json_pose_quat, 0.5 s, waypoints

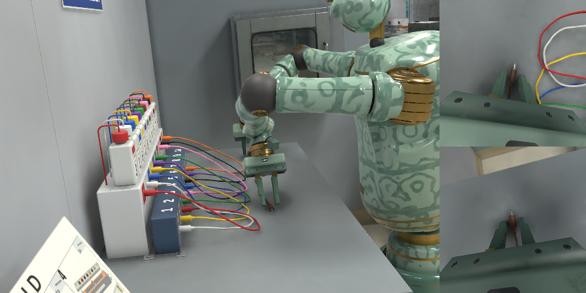R 492 -437 23, 8 -50 -86, -99 -16 0, 26. L 413 90 24, -10 49 -87, 98 19 0, 26. Base. Camera 375 1320 504, 12 -96 -25, -99 -10 -9
{"right": {"position": [0.492, -0.437, 0.023], "rotation": [0.169, 0.735, -0.626, 0.198], "gripper": 0.026}, "left": {"position": [0.413, 0.090, 0.024], "rotation": [0.200, -0.614, -0.746, -0.162], "gripper": 0.026}, "base": [0.000, 0.000, 0.000]}

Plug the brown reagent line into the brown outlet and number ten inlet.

{"right": {"position": [0.491, -0.437, 0.014], "rotation": [0.168, 0.735, -0.626, 0.198]}, "left": {"position": [0.413, 0.090, 0.014], "rotation": [0.199, -0.614, -0.746, -0.163]}}
